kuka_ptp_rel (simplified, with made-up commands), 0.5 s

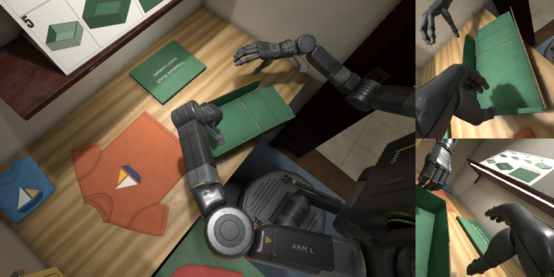R joints 29 24 -11 83 88 -50 -58, 588 -153 135, 43 52 -74, 47 58 67, 96, tips 15 -12 123, 21 106 124, 4 106 125, -13 107 121, -28 103 103. L joints 85 32 -95 68 118 -63 -65, 538 129 110, 0 7 -100, 3 100 7, 37, tips 15 -21 124, 21 -72 126, 4 -72 125, -13 -73 122, -28 -75 110. Torso joints 322. Base. Camera 368 413 857, 19 -31 -93, -76 -64 6

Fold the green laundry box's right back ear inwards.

R: PTP_REL {A1 -0.51, A2 -0.52, A3 0.19, A4 -1.23, A5 0.73, A6 0.15, A7 -2.06}
L: PTP_REL {A1 2.34, A2 2.51, A3 -5.50, A4 8.81, A5 -5.24, A6 13.56, A7 20.65}
